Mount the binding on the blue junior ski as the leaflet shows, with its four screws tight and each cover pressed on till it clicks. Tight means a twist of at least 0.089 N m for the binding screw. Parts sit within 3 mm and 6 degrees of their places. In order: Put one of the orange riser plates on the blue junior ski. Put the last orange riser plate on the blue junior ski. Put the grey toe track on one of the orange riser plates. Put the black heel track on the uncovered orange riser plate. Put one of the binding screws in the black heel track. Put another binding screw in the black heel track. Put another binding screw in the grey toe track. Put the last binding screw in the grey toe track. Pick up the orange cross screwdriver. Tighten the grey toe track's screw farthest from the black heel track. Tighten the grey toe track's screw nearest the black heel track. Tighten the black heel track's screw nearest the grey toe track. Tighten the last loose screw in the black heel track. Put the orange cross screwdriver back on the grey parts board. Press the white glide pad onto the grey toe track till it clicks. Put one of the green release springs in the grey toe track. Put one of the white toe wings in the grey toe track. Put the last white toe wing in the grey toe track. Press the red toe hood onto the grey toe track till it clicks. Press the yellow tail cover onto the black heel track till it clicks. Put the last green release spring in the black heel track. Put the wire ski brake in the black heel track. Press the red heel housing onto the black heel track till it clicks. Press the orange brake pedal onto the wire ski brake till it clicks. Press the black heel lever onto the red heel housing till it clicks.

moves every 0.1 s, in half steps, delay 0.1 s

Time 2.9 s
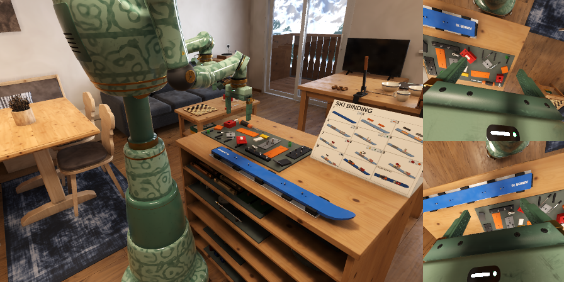C526 R524600506500600500439500579110e474544454 L493584572500600501439500579110e422537556

hold
R500498500e515498486
R502498501e540494465
Re556488454
Re563482454
R500498500e565476459
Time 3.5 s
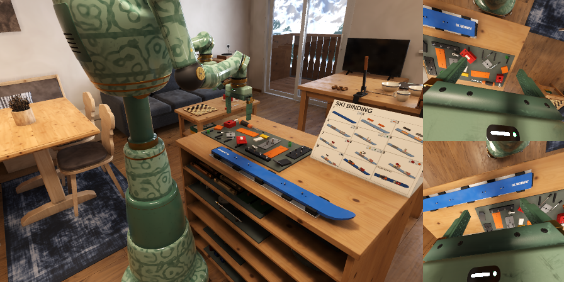C526 R524600506500600500439500579110e482542448 L493584572500600501439500579110e422537556

R501498503e568472464
R499498502502500501500e568468469
R500496500e562466473 L498496499
R501488490e542474477 L498482499e501498504
R505474480 L500466500e504498508
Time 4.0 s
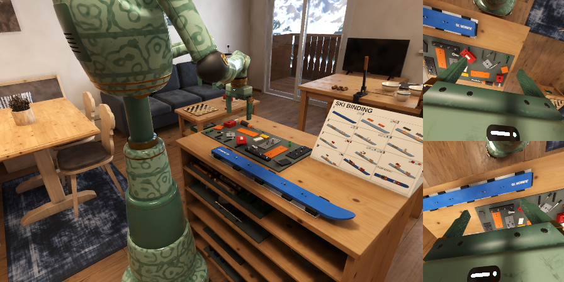C526 R525599506500600500439500579110e499535439 L493583572500600500439500579110e422537556

R507456468500500500500 L500448500e510496501
R509440456 L498436499e515492499
R512430447 L500442500e515492501
R514426443 L500458500499500502500e514492503
R514426443 L500478500e508496501
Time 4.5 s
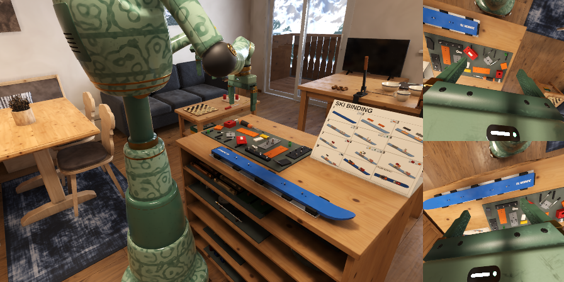C526 R527585495500600500439500579110e504528427 L493569572501600501439500579110e424536556

R514424443
R514424441 L500498500
R514422441
R514422441
R514424443
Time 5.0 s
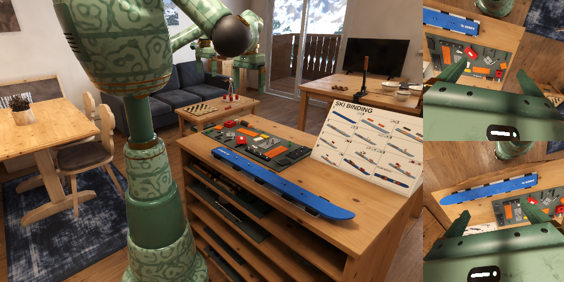C526 R531564479500600500439500579110e511513411 L493567572500600500439500579110e426535556

R513428445
R511436451e506418451
R509450463e502436465
R506466477500498500500
R502482488
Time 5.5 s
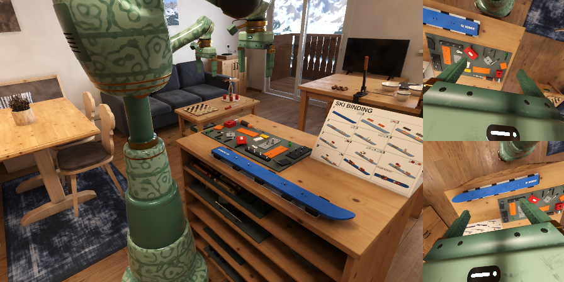C526 R534547466500600500439500579110e514492398 L493567572500600500439500579110e426535556

hold
hold
hold
Le497500509
Le493500525
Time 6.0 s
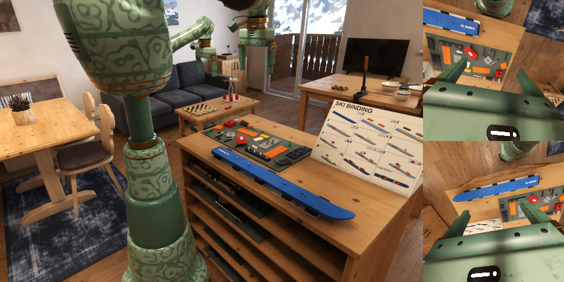C526 R534546466500600500438500579110e514488396 L493567572500600500439500579110e426535556

Le492498535
hold
hold
hold
hold
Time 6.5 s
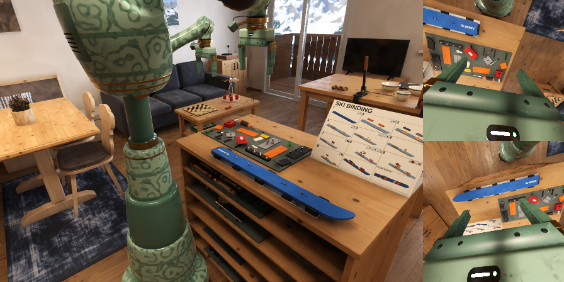C526 R534546466500600500438500579110e514488396 L493567572500600500439500579110e424535562

B501498495
B502493484
B504486470
B505480456
B506475444
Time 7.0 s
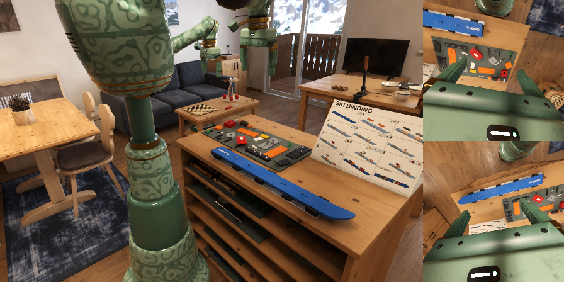C526 R535546457500600500444500583110e512488390 L501567566500600500444500583110e430535559

L501498494 B507471436
B508468430
B508467427
B508468428
B507470433
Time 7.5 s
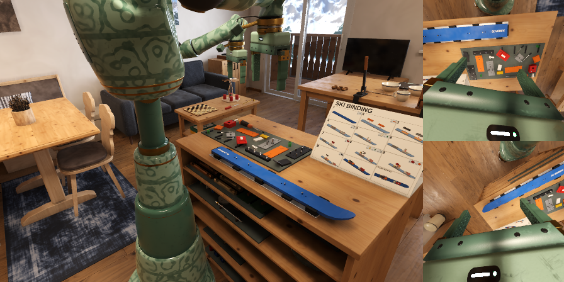C526 R534546417500600500466500594110e495488360 L528567531500600500467500594110e457535545

B507472440
B506477450
B505483462
B503489477
B501496491
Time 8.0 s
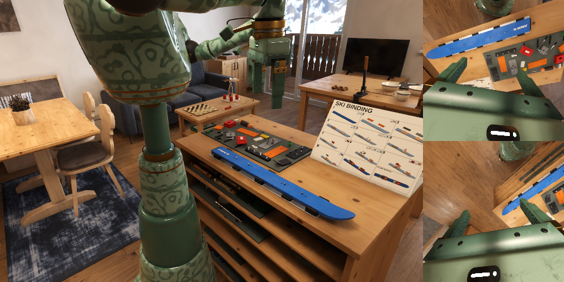C526 R527546388500600500485500599110e476488339 L543567502500600501485499599110e477535527

hold
hold
hold
hold
hold
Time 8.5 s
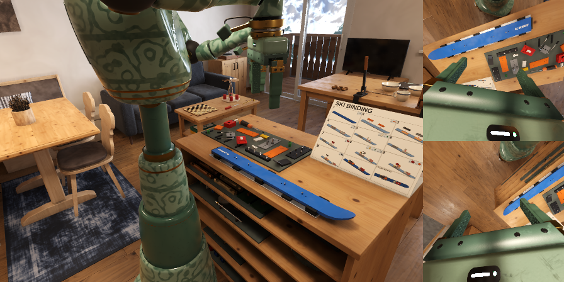C526 R526546388500600500485500599110e474488338 L543567502500600500486500599110e479535526

hold
hold
hold
hold
hold
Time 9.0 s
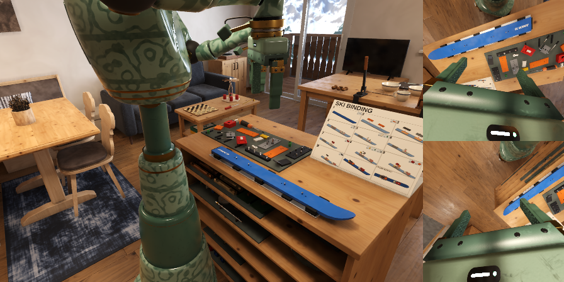C526 R526546388500600500485500599110e474488338 L543567502500600500486500599110e479535526

R500504500e504494497 L500504500
R500512500e507490495 L500512500e500512500
R500518502e507494495 L498520502e500520500
R498526502e507504495 L498526500e500528500
R500534500e506516497 L500534500e500536498
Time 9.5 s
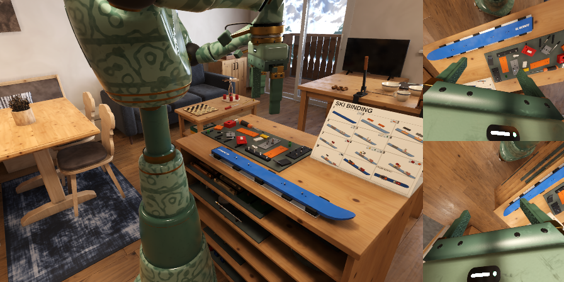C526 R526549388500600500485500599110e476487337 L543571501500600500486500599110e478537526

R500540500e504526497 L500542500e500540500
R500546500e504532499 L500548500e501542506
R500550500e502536500 L500550500e499542508
R498544500e502534500 L500544502e500542502
R498540500e502534500 L498542500e500542500
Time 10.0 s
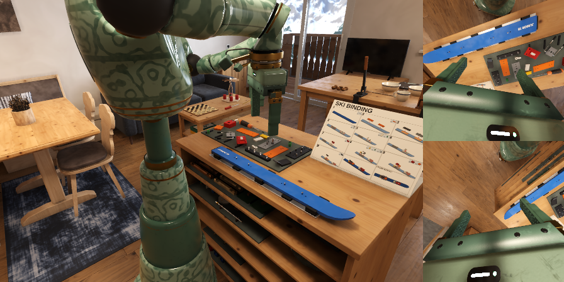C526 R526562388500600500486500599110e477495337 L543583501500600500486500599110e479548527

R498540500e502536500 L498540500e500542500
R500542500e502536500 L500540500e500542500
R500542502e502538500 L500542500e500542500
R500540502e502536500 L500540500e500542498
R500540500e502536500 L498540500e500542500
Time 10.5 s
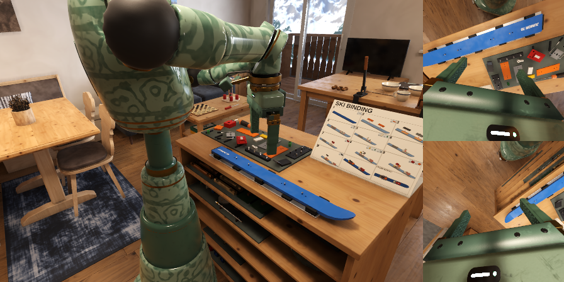C526 R526574388500600500485500599110e477505336 L543595501500600500486500599110e478559527

R498538500e500536500 L498538500e500542500
R498540500e502538500 L500542500e500542500
R500540500e502538500 L500542500e502542500
R500542500e502538500 L500542500e500542500
R500540500e502536500 L500540500e500542500
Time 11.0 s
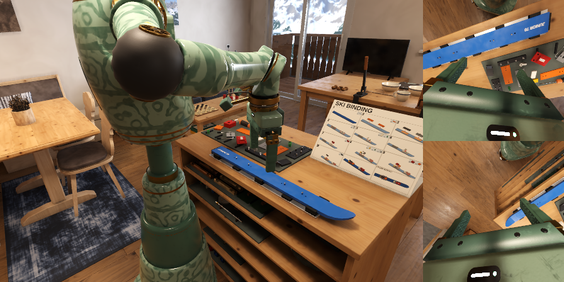C526 R526585388500600500485500599110e478515336 L543606501500600500486500599110e478571527

R500538500e502536500 L500538500e500542498
R498542500e502536500 L500540502e500542500
R498542500e502536500 L498540500e500542500
R500540500e502536500 L498542500e500542500
R500538500e502536500 L500540500e500542498
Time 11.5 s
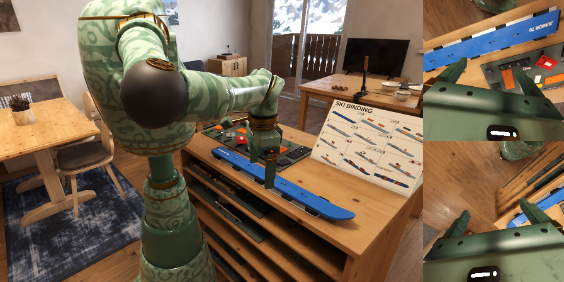C526 R526596388500600500485500599110e478525336 L543617501500600500486500599110e478582527

R500540502e504536499 L500540500e502542498
R500540502e504534499 L500540500e502542500
R500538500e502534500 L498540500e500542500
R498538498e502532500 L498538502e500542498
R498540500e504534499 L500540500e502542498
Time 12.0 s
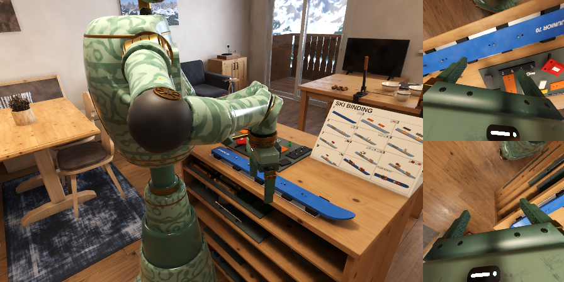C526 R526607388500600500486500599110e479535336 L543629501500600500486500599110e479594527

R500540500e504534499 L500540500e502542498
R500538500e504532499 L500538500e502542498
R498538500e504532499 L500538500e502542498
R498538500e504532499 L498538500e502542498
R500536500e506528499 L498536500e501542496
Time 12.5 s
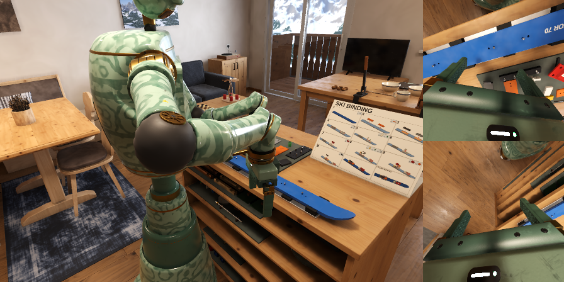C526 R526618388500600500485500599110e480544336 L543639501500600500486500599110e479606526

R500530502e506524499 L500530500e500542490
R500522500e504518499 L500522500e501536486
R498514500 L500514500e501524492
R498508500 L498508500
R500502500 L498502500
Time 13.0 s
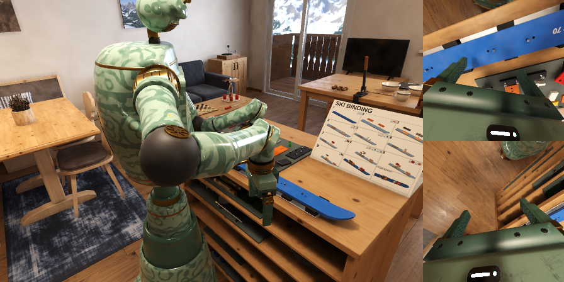C526 R526624388500600500486500599110e481549336 L543646501500600500486500599110e479616524

hold
hold
hold
E512499
E539496
E572492
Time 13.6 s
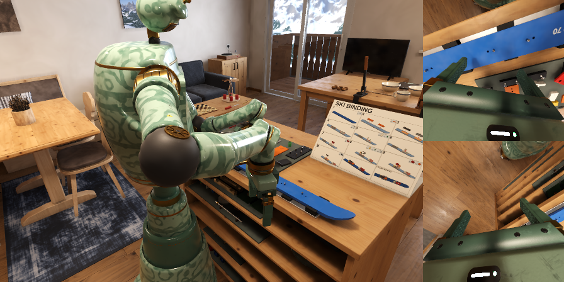C526 R526625388500600500486500599110e481550336 L543646501500600500486500599110e479616524

E600489
E612488
E605489
E578492
hold
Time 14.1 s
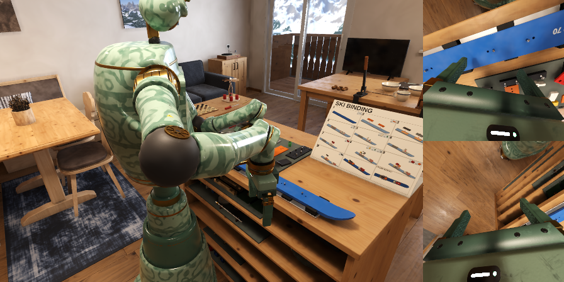C526 R526625388500600500486500599110e481550336 L543646501500600500486500599110e479616524

hold
hold
hold
hold
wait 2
L501500516500504500460
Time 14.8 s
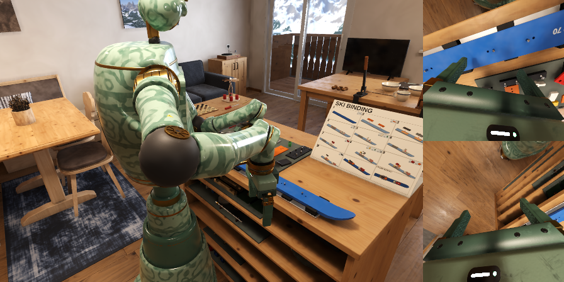C526 R526625388500600500486500599110e481550336 L543646501500600500486500599110e479616524

L501500538500510500460
L503498564500518500462
L504500585500524500500
L506500599500528500500e501496588
L508500605500530500500e505484619
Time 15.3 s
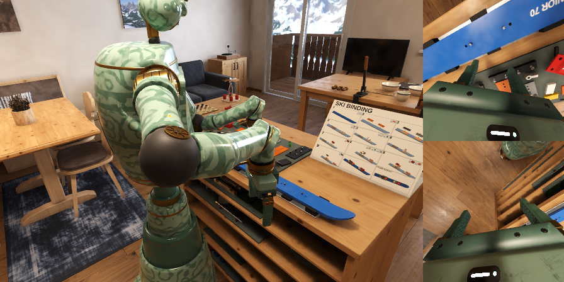C526 R526625388500600500486500599110e481550336 L544646517500600500501500600063e478616532

L507500606500530500500e504472630
L504500607499528502500e496468610
L505500606497528501500
L506498604498530499500
L505500606501530498500
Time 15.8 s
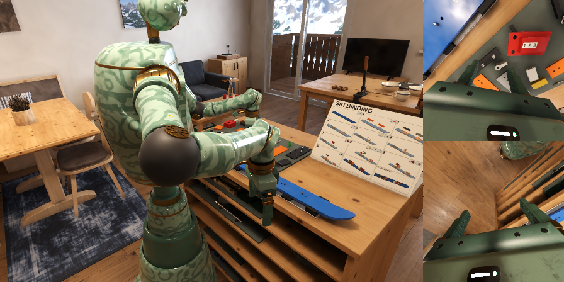C526 R526625388500600500486500599110e481550336 L546646546500600500529500596063e478610561

L507500606501530498500
L505500606500530500500e495480536
L505498606500530500500e499480533
L505500606501530498500e502478532
L505500606501530498500
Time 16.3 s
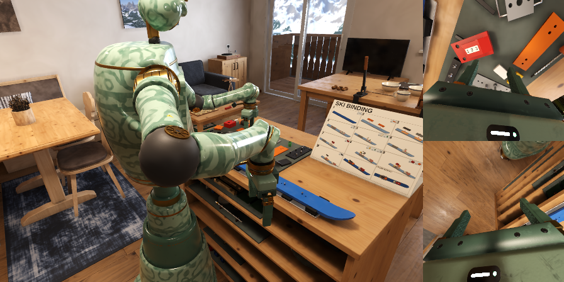C526 R526625388500600500486500599110e481550336 L547646575500600499555501584063e476604573

L505498606501528498500
L505502601503528499500
L505520579502522501500
L503538551500514500500
L501544525501508498500
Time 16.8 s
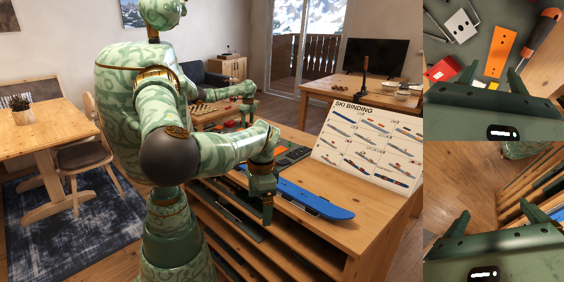C526 R526625388500600500486500599110e481550336 L549649600499600499573501568063e479596580

L499540506
L499524497
hold
L501502498
hold
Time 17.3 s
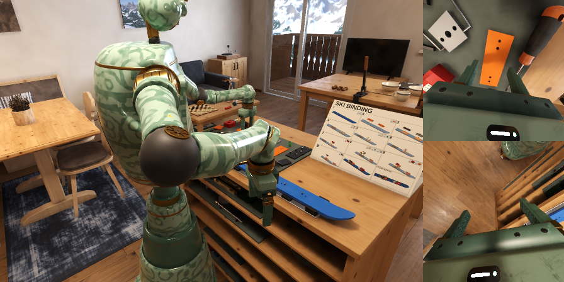C526 R526625388500600500486500599110e481550336 L549656602500600500575500567063e480597579

hold
L502510496
L504524496
L504528497
L500524500
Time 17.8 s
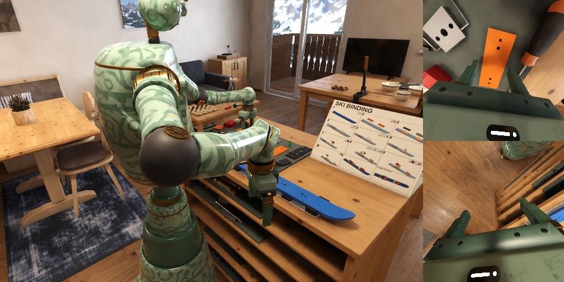C526 R526625388500600500486500599110e481550336 L550660601500600500575500567063e481597578

L500514500
hold
hold
L498500499502500501460
L498500499502500501460
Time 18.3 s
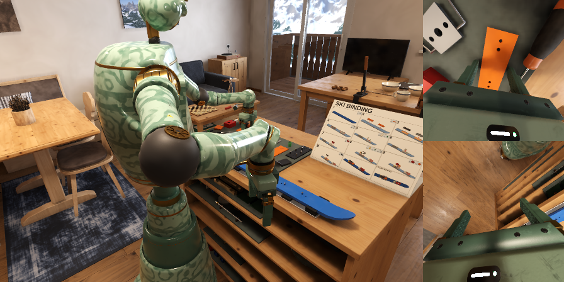C526 R526625388500600500486500599110e481550336 L550662601500600500575500567063e482597577

L500498500500500500460
L500500500500500500490
L500496500500500500490
L500480500500500500490
L500462500
L498444499
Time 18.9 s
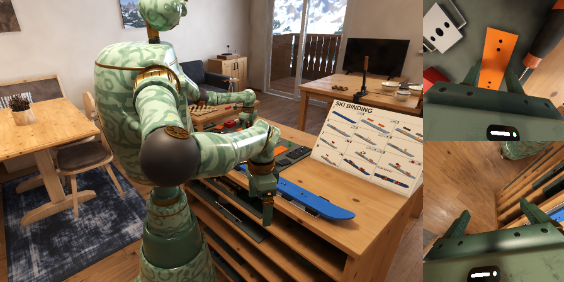C526 R526625388500600500486500599110e481550336 L550661601500600501575500567051e482597578

L498434495
L497444465
L494462432497502501500
L490480408
L489494394499502502500
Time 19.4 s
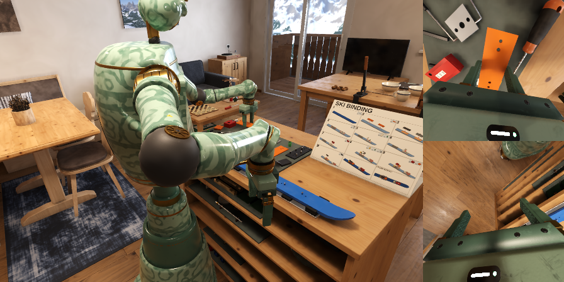C526 R526625388500600500486500599110e481550336 L549647594501600501575499566051e478598579

L489500389499502502500e490532466
L490502387499504502500
L491502388
L491502388
L490502387497502501500e505522460
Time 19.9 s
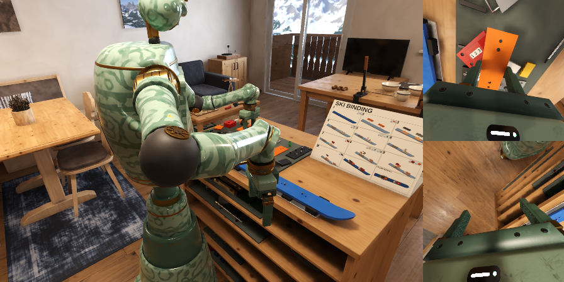C526 R526625388500600500486500599110e481550336 L547646565500600501576499565051e476605571

L489500389497504501500e509522455
L491500390500504500500e512518454
L491500390e515514452
L491498390500502500500e521504463
L490500392e526498471
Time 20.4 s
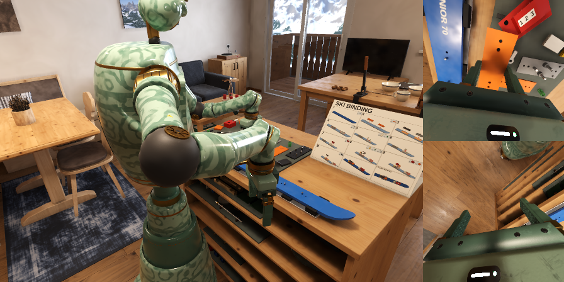C526 R526625388500600500486500599110e481550336 L544646535500600501578499563051e478611559

L489504398497502501500e523502460
L490508408497502501500
L495520439
L498528472500502500500
L499520493
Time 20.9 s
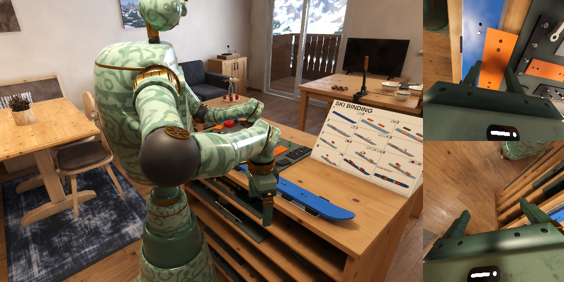C526 R526625388500600500486500599110e481550336 L542649510500600501579500562051e483611549

hold
L497500501
hold
hold
hold
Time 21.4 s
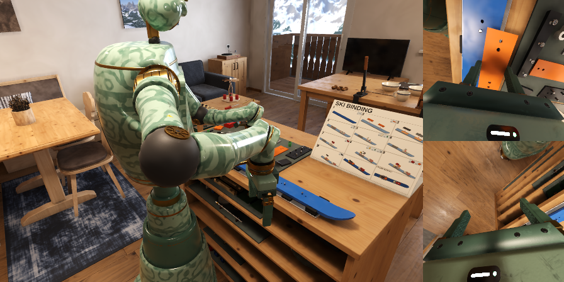C526 R526625388500600500486500599110e481550336 L542651509500600500579500561051e483612548

L487500498
L475500496
L464502495
L458504494
L462504494
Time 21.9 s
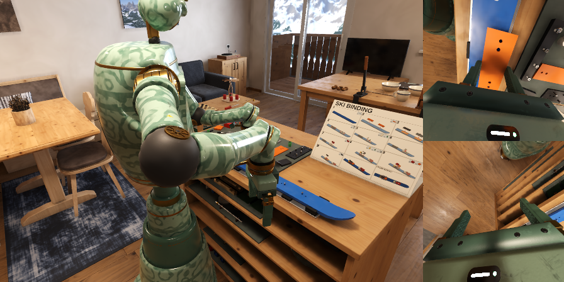C526 R526625388500600500486500599110e481550336 L536652508500600500579500561051e479613549

L473502495
L486500497
hold
L498500499500498500500
L500500500
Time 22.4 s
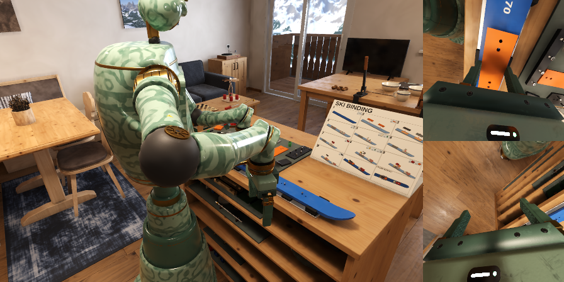C526 R526625388500600500486500599110e481550336 L531652507500600500579500561051e475615550

Le496504494
hold
hold
hold
L499504502
L499508502
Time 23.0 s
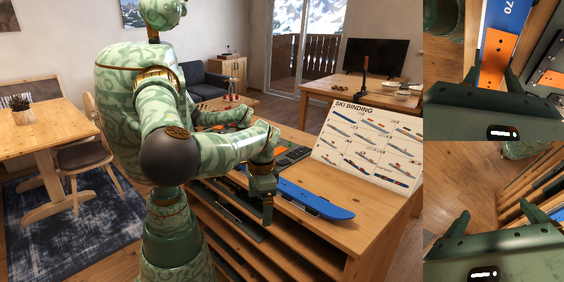C526 R526625388500600500486500599110e481550336 L531652507500600500579500562051e475615549

L500510500
L500510500
L500510500
L499512502
L499512502
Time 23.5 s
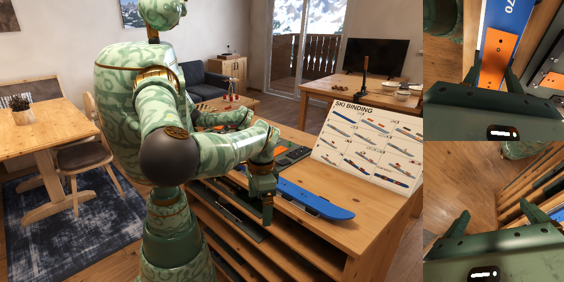C526 R526625388500600500486500599110e481550336 L531655507500600500579500562051e474616549

L499510502
hold
hold
hold
L500502500
L499500502500500500510
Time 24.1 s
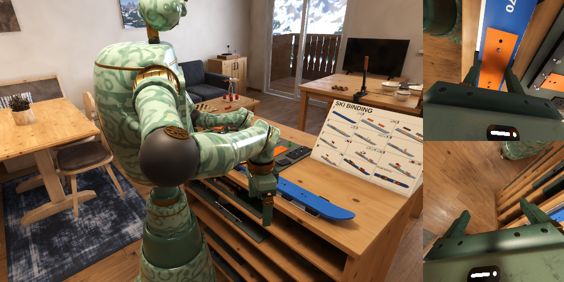C526 R526625388500600500486500599110e481550336 L531656507500600500579500562051e474616549

L499500502500500500509
hold
hold
L500498500
L500494500
L500486500
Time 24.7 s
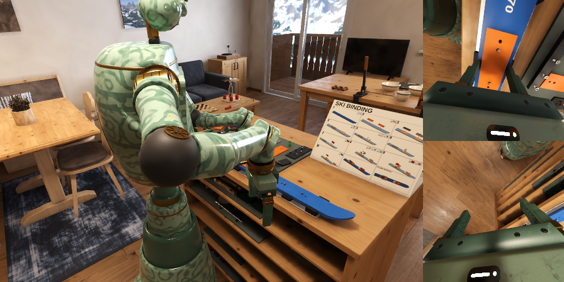C526 R526625388500600500486500599110e481550336 L531656507500600500579500562060e474616549

L500476500
L500472500
L500474500
L500480500e512492511
Le508494511
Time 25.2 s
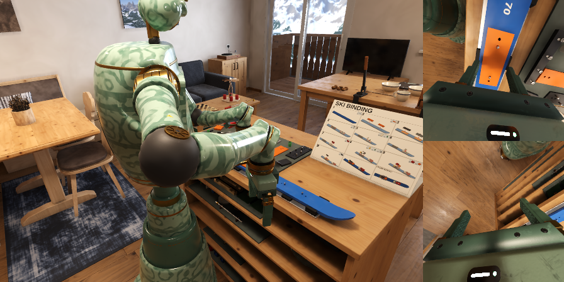C526 R526625388500600500486500599110e481550336 L531650507500600500579500562060e476615550

hold
hold
B500500499
B500500492
B500500480
B500500466
